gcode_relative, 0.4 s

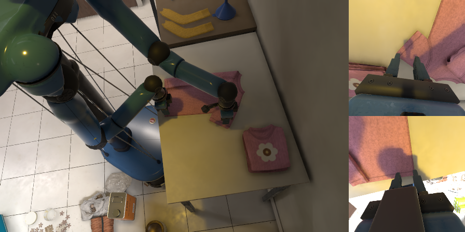R 297 -51 41, 7 0 -100, 5 -100 0, 33. L 570 -113 58, 0 0 -100, -6 100 0, 37. Base. Camera 511 -594 1108, -15 42 -89, 99 4 -14

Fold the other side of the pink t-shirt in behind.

T1 G91 G1 X0.0 Y0.0 Z-1.0
T2 G91 G1 X0.0 Y-0.1 Z-2.0
